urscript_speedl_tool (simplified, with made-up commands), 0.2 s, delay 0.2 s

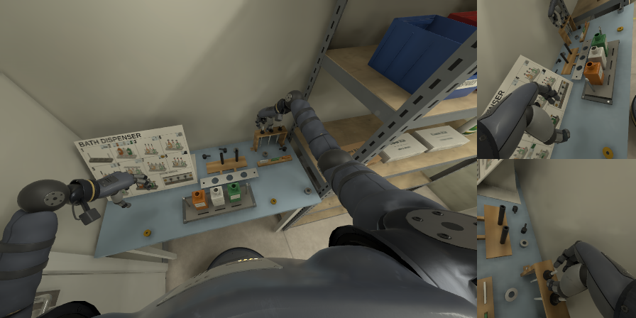R 127 580 603, 0 100 0, -85 0 52, 15, tips 15 26 125, 15 67 126, 6 44 74, -10 40 66, -22 39 60. L -351 523 214, 0 100 0, -52 0 -85, 62, tips 15 -8 125, 24 -85 125, 6 -85 125, -10 -40 66, -21 -39 60. Base. Camera 739, 0 82 57, 100 0 0

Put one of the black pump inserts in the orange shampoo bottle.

right: speedl(in_tool([-0.001, 0.001, 0.007, 0.00, 0.00, 0.00]), a=5)
right: rq_move(216)
right: set_thumb([0.000, 0.000, 0.000])
right: set_index([0.000, 0.000, 0.000])
right: set_middle([0.000, 0.000, 0.000])
right: set_ring([0.000, 0.000, 0.000])
right: set_little([0.000, 0.000, 0.000])
left: speedl(in_tool([0.000, 0.000, 0.000, 0.00, 0.00, 0.00]), a=5)
left: rq_move(92)
left: set_thumb([0.000, 0.000, 0.000])
left: set_index([0.000, 0.000, 0.000])
left: set_middle([0.000, 0.000, 0.000])
left: set_ring([0.000, 0.000, 0.000])
left: set_little([0.000, 0.000, 0.000])
set_base([0.000, 0.000, 0.00])
